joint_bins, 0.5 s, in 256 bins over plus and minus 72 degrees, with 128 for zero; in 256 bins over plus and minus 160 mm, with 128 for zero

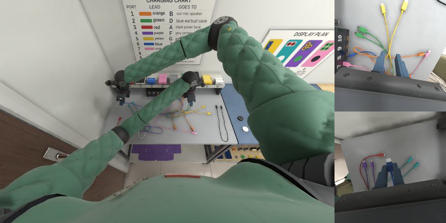R joints 91 11 -114 99 84 -47 7, 683 206 942, 5 33 -94, 99 -13 0, 15. L joints 39 0 -58 97 41 -105 -26, 619 -258 922, -2 -20 -98, -99 12 -1, 26. Torso joints 801. Base. Head -9 54. Camera 137 -14 1550, 57 -9 -82, -16 -99 0

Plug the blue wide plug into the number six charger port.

128 128 128 128 128 128 128 0 136 137 122 132 139 131 136 60 128 128 128 128 128 128
